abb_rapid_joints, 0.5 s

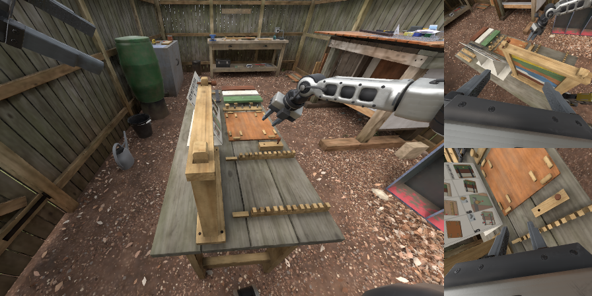R joints 98 53 -108 75 -80 47 50, 620 -324 190, 50 21 -84, -39 -81 -44, 40. L joints 79 38 -24 103 -89 98 -21, 460 141 484, 43 -66 -61, -90 -28 -33, 110. Torso joints 396. Base. Head -11 41. Camera 122 -17 517, 74 -15 -66, -20 -98 0
T_ROB_R: MoveAbsJ [98.2,53.3,-108.0,75.1,-80.3,47.2,50.1], vmax, fine, tool0;
T_ROB_R: g_MoveTo 39.6;
T_ROB_L: MoveAbsJ [79.3,37.9,-23.8,103.5,-89.3,97.8,-21.3], vmax, fine, tool0;
T_ROB_L: g_MoveTo 110.0;
Set_torso [395.7];
Set_base [0.0,0.0,0.0];
Set_head [-11.5,41.3];

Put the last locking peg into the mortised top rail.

T_ROB_R: MoveAbsJ [92.3,60.8,-117.6,80.2,-106.6,24.6,38.0], vmax, fine, tool0;
Set_base [0.1,0.0,0.0];
